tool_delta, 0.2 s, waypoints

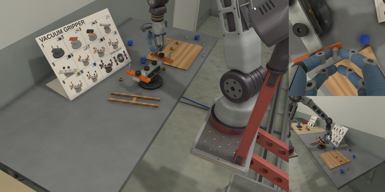R 63 628 1102, 1 100 -4, -53 4 85, 12, tips 19 -16 147, 18 12 146, -18 7 146, -18 -8 146. Base. Camera 750, 0 65 76, 100 0 0

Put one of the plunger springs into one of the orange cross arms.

R498498488500500500507t500495500i500505500m500505500r500495500 B500500500
